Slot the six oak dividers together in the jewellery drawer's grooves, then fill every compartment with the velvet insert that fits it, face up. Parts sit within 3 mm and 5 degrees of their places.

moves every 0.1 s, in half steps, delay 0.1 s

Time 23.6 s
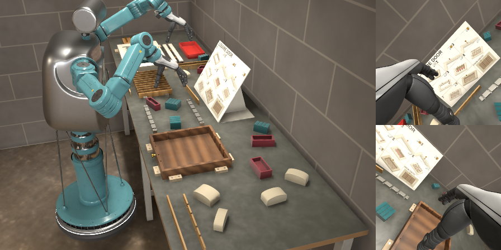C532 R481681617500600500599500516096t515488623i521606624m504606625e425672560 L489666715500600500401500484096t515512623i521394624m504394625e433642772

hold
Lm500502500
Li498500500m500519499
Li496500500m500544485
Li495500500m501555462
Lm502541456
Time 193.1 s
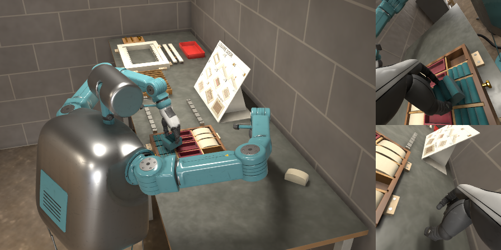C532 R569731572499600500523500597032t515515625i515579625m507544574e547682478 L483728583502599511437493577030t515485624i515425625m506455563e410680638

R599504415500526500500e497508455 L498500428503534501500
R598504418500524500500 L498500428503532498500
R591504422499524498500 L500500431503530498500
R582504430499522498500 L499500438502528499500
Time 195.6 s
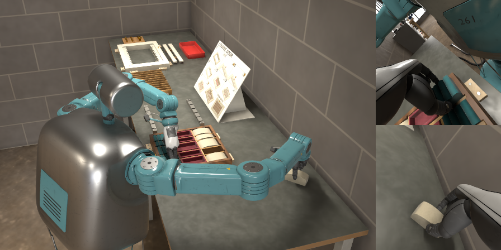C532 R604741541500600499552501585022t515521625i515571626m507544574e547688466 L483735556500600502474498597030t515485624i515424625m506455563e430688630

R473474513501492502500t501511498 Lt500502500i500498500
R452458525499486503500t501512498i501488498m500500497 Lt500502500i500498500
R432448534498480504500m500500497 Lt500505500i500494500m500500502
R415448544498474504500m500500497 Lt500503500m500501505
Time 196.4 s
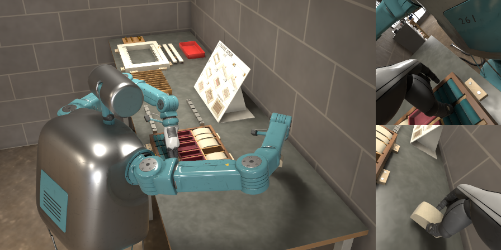C532 R579728554496600496529505596020t515522625i515570626m507544567e546682467 L483733556500600502474499597039t515490624i515417625m506456569e430687630

R398502552496470505500m500500497e503492537
R397502554496470505500e503492545
R399498553496468505500e501492550
R398500552496468505500m500501499e500494556 L499500498
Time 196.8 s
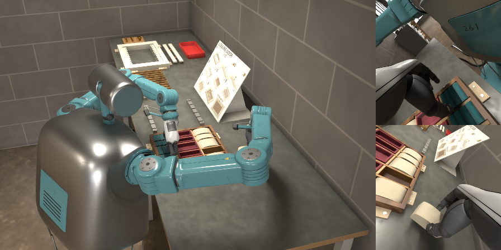C532 R557728565494600492507508599020t515522625i515570626m507544564e547680475 L483728556501600502474499597039t515491624i515416625m506457574e429684630

R398500552496470505500e497494559
R403500549495472503500e494492561
R415500544497474502500e491490561
R432498534498480504500e491494549
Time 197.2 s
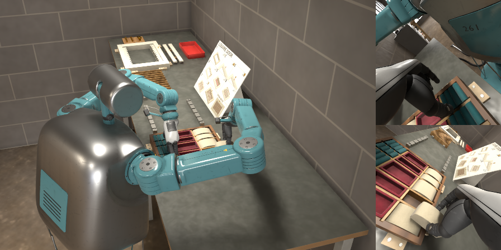C532 R536728576494599487484512598021t515522625i515570626m507545563e546678487 L483728556501600502474499597039t515491624i515416625m506457574e429684630

R452496525499486503500
R476496514
hold
hold
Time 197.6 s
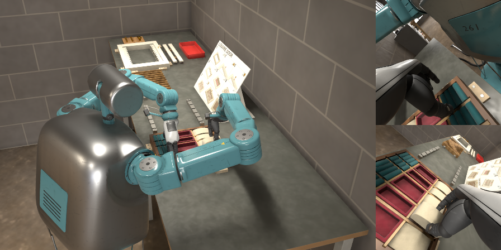C532 R525727582494599486473512596021t515522625i515570626m507545563e545677495 L483728556501600502474499597039t515491624i515416625m506457574e429684630

hold
hold
R502504499 L494492501
R502510499501500502500 L488482500
R500518500 L481470499
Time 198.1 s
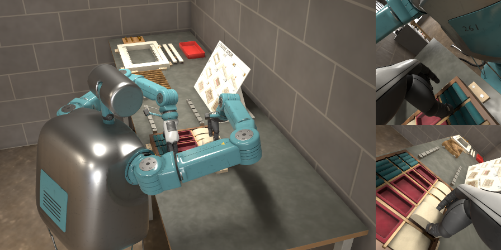C532 R525727582494599486474512596021t515522625i515570626m507545563e545678495 L482728556500600502474499597039t515491624i515416625m506457574e429684630

R498520501 L476464498
R501516502 L471460498
R503510501 L471458498
R501508497510502497500 L471458498
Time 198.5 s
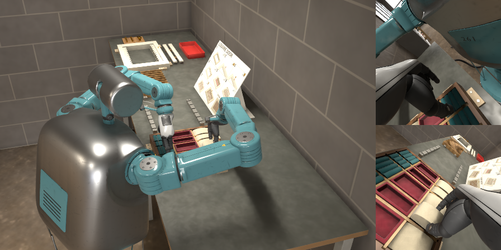C532 R525731582494599486473511596021t515522625i515570626m507545563e545680495 L478720555501600502474499597039t515490624i515416625m506457574e426680631

R500508496521502492500 L471456498
R500510493521500492500 L471456498
R500512493515500494500t501509498i501491498 L471458498e482472501
R497518495508500498500t500503500i500497500 L472458500e479472503
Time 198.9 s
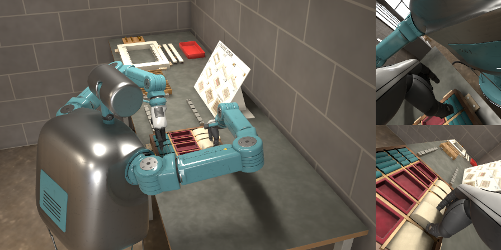C532 R525733581497600497474502597021t515522625i515570626m507545563e546682490 L471711555501600502474499597039t515490624i515416625m506457574e422675632

R498520497t500499500i500501500 L472458500
R499514498t500499500i500501500 L471458498
Rt500498500i500502500 L471458498
Rt500498500i500502500 L472458500
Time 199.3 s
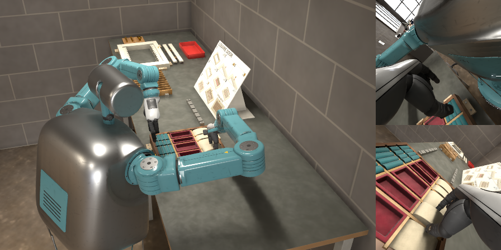C532 R525736581498600501474499597023t515520625i515572626m507545563e547683487 L465702555501600502474499597039t515490624i515416625m506457574e418670632

Rt500494500i500506500m500499502 L474458499
Rt500492500i500508499m500499505 L473460497
R500498500t500492500i500508499m500498507 L476464498e481478499
R500474500m500499507 L481472499
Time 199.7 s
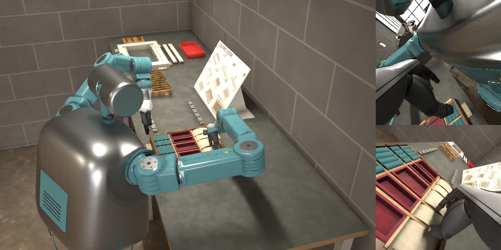C532 R525736581498600501474499597028t515517625i515576626m507544565e547683487 L459693555501600502474499597039t515490624i515416625m506457574e415666632

R500448496t500498500i500499500m499500506 L486480499
R507450473t500502500 L493490500
R515466443t500503500
R524468410t500503500m500500501e501496405
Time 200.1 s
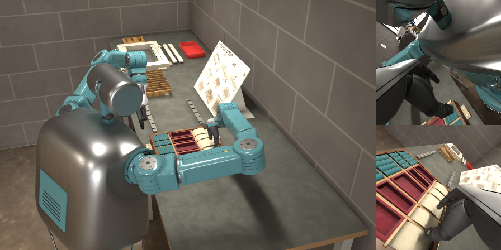C532 R525728579498600500474499597034t515513625i515579625m506543573e547680485 L456689555501600502474499597039t515490624i515416625m506457574e413663632

R529462386e492498387
R531462378e483502378
R530462384
R522472406
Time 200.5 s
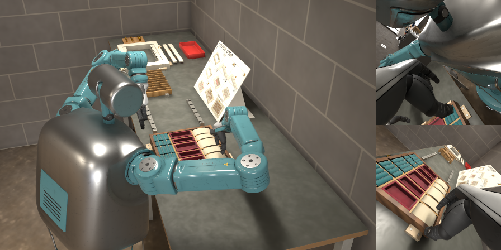C532 R531721557499600501475498597031t515515625i515578625m506543574e545680462 L456688554501600502474499597039t515490624i515416625m506457574e413664632

R518478434
R511488466
R503496489
hold
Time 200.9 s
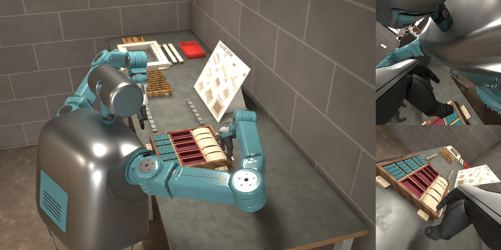C532 R535716542498600501475498597031t515515625i515578625m506543574e541683449 L456688554501600502474499597039t515490624i515416625m506457574e413664632

hold
hold
hold
hold
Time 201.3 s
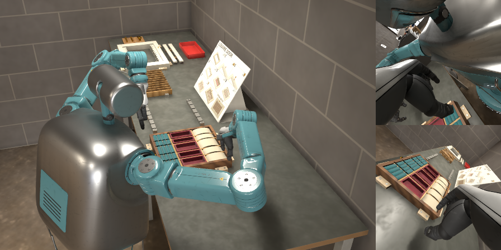C532 R535716542498600501474499597031t515515625i515578625m506543574e541683449 L456689554501600502474499597039t515490624i515416625m506457574e413664632

hold
hold
hold
hold
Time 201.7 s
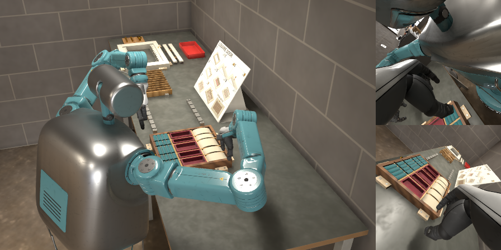C532 R535716542498600501474499597031t515515625i515578625m506543574e541682449 L456689554501600502474499597039t515490624i515416625m506457574e413664632

hold
hold
hold
hold
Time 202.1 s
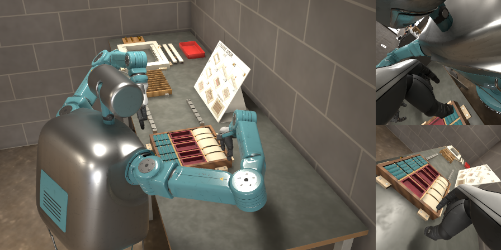C532 R535716542498600501474499597031t515515625i515578625m506543574e541682449 L456689554501600502474499597039t515490624i515416625m506457574e413664632

done
